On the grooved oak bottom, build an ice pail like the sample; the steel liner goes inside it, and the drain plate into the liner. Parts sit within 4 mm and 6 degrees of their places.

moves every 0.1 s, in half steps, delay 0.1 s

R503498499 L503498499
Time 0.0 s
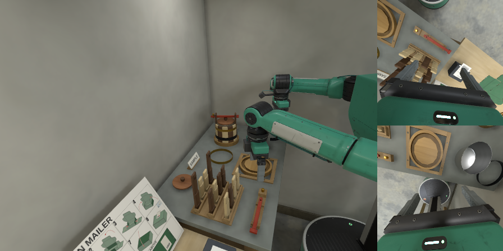C526 R606628498501600500506500600110e636602581 L548623402500600500493500400110e611581334

R503496499 L503496499
R502488501e498492499 L503488499e497492505
R502478501e498480499 L502476501e497480505
R503468499e498472499 L504468502e495472504
R504462500e498464499 L504462500e495464504
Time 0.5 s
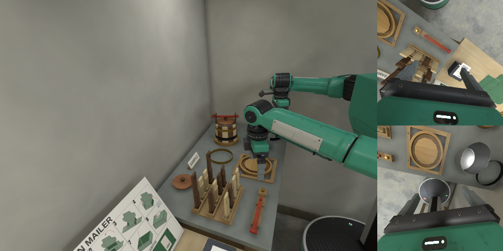C526 R606626499501600500506500600110e636599581 L548621402500600500493500400110e612578334

R503454499e498460499 L503454499e497460505
R503452499e497460496 L503450499e497460505
R503452499e497458496 L502450501e497460505
R503454499e498458499 L502454501e497458505
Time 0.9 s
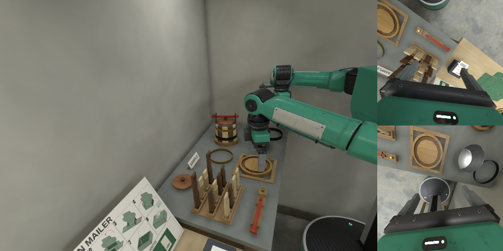C526 R606616499501600500506500600110e636590581 L548611402500600500493500400110e612569334

R503456499e498462499 L503458499e497462505
R503464499e498468499 L503464499e496466503
R503460499e498462499 L503460499e496462503
R503456499e498458499 L503456499e497460505
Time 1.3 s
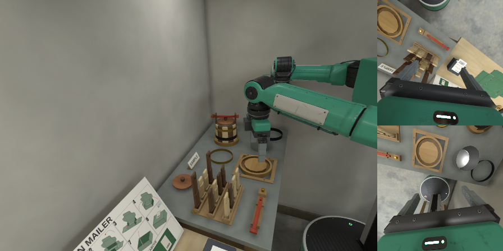C526 R606607498501600500506500600110e636581581 L548602402500600500493500400110e611560334

R503460499e498464499 L503460499e497466505
R502468501e498470499 L503468499e495470504
R502464501e498466499 L502464501e495464504
R503454499e498458499 L502454501e497458505
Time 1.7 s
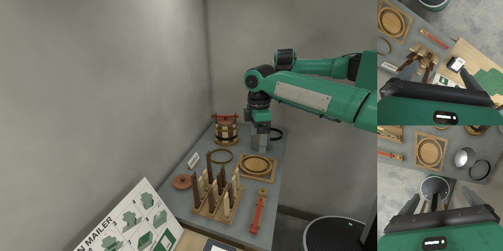C526 R606598499501600500506500600110e636571581 L548593402500600500493500400110e611550334

R503454499e498460499 L504454500e497460505
R503462499e498464499 L504460500e497464505
R503464499e498468499 L503464499e497468505
R503468499e498470499 L503468499e495472504
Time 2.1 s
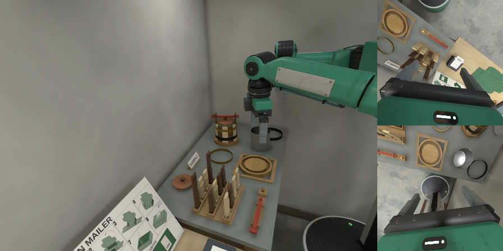C526 R606590498501600500506500600110e636564581 L548585402500600500493500400110e612543334

R503464499e498466499 L503462499e495466504
R503458499e498460499 L503458499e497460505
R504460500e498464499 L503462499e497464505
R504464500e498470499 L504464500e497468505
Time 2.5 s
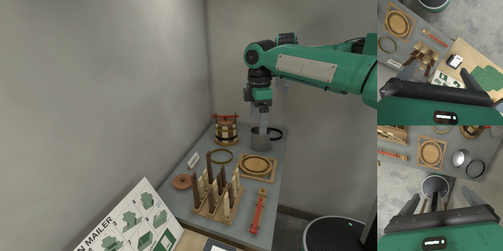C526 R606582498501600500506500600110e636556581 L548577402500600500493500400110e612535334

R503468499e499472497 L503466499e495470504
R502464501e498466499 L502464501e495466504
R502462501e500462500 L502462501e495462504
R503470499e500466500 L504468500e496466503
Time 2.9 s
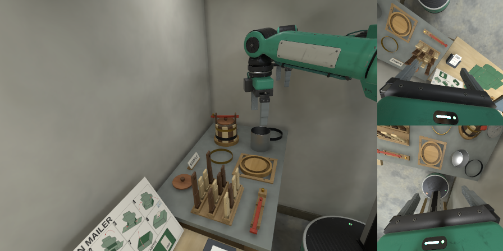C526 R606574499501600500506500600110e636548581 L548569402500600500493500400110e611527334

R503480499e498478499 L504480500e499476502
R503490499 L503490499e497492505
hold
hold
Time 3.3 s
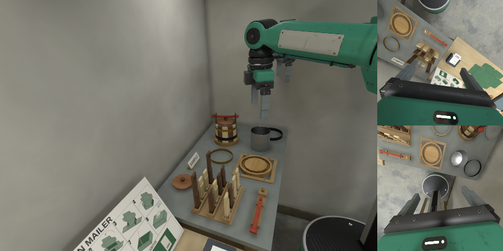C526 R606570498501600500506500600110e636543581 L548565402500600500493500400110e612522334

hold
R504496500
hold
B503504497
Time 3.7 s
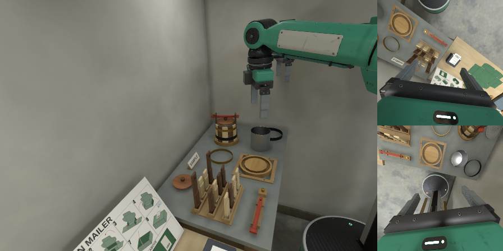C526 R606570498501600500506500600110e636543581 L548565402500600500493500400110e611522334

B511513490
B521524481
B529534474
B535540469
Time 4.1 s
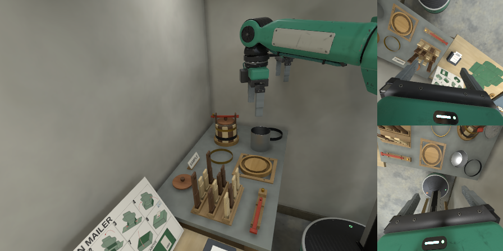C526 R604569498500600499509500600110e635543579 L543563404499600500490500401110e603522332

B537543467
B536542467
B533538470
B527531475
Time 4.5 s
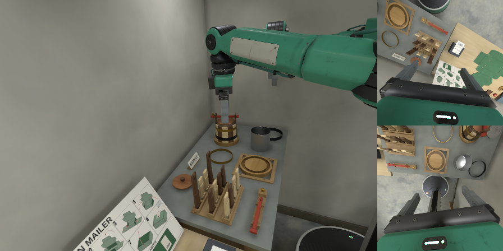C526 R589570490501600500518500598110e632543569 L520565402500600500480501402110e575522327

B518521483
B509511491
B503505493
B503508485
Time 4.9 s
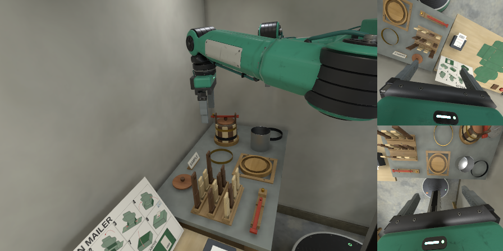C526 R583570488501600500524500597110e630543565 L509565404500600500475500403110e559522325

B505515471
B508522458
B511528447
B513532438
